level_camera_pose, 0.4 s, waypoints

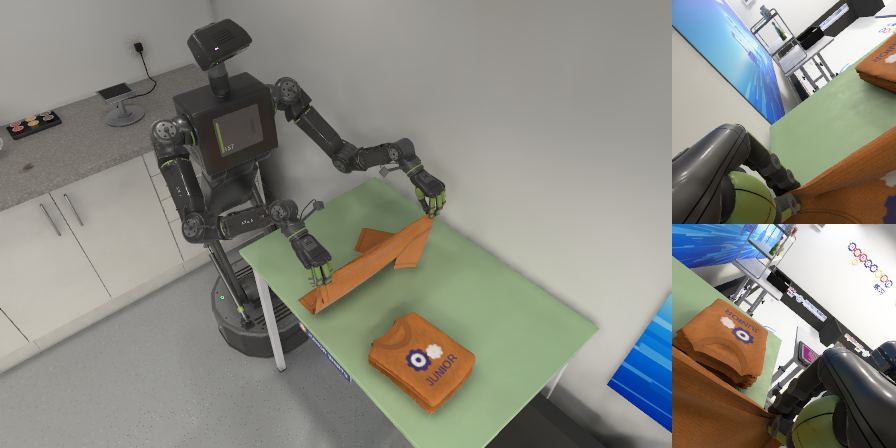R -72 997 850, 19 95 -24, 59 -30 -75, 0, tips 16 38 124, 21 51 126, 5 50 126, -12 47 122, -28 49 110. L 258 1001 1111, 19 95 -23, -60 30 74, 0, tips 15 -37 125, 22 -51 126, 7 -51 125, -12 -47 122, -27 -49 110. Base. Camera 1986, -3 68 73, 100 4 0
R482749462519595476559470425000t500500500i500500500m500500500r500500500l500500500 L564750528519595477440530574000t500500500i500500500m500500500r500500500l500500500 B500500500

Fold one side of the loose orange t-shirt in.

R482750462t505542476i497474487m500487492r500501500 Lt506456474i496527486m498512494 B499500500
